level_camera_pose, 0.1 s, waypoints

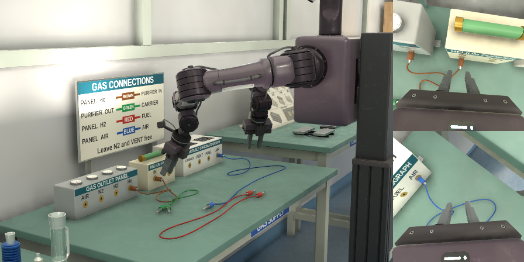R 237 469 2298, -9 91 41, 98 0 21, 31. L -107 491 1955, -37 90 21, 49 0 87, 31. Base. Camera 1307, 0 17 98, 100 0 0
R559617825491591541598500521031 L473623739463590521549500587031 B500500500

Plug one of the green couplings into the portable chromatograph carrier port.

R559617824491591541598500521031 L473620726457590503508500600031
